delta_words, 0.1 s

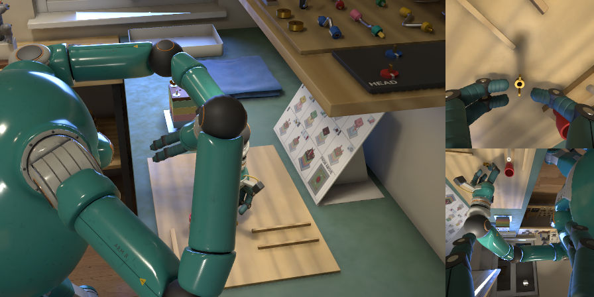R -59 545 911, -24 64 73, -95 1 -32, 126, tips 0 -75 146, 12 74 147, -12 74 147. L 21 839 1064, -1 100 0, -64 -1 -76, 28, tips 0 23 130, 12 -22 131, -12 -22 130. Base. Camera 877, 0 52 86, 100 0 0

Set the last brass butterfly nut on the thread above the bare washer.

R right 0t500500500i500500500m500500500 L left 1 down 7 tipaway 0 close 1t500500500i500500500m500500500
